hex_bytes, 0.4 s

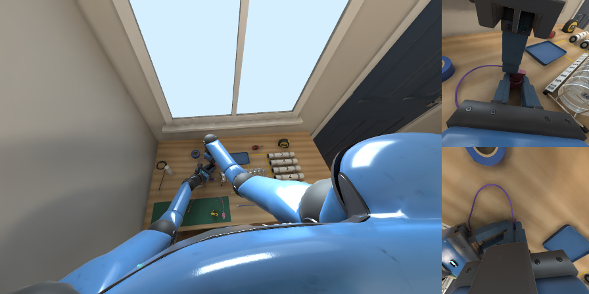R -54 859 476, 1 100 0, 62 0 79, 5. L -58 885 448, 54 42 72, 80 0 -60, 25. Base. Camera 903, 0 82 57, 100 0 0

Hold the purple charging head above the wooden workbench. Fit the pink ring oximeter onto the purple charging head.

7FE7F584A800800800FF8800800800800800800D10800800800
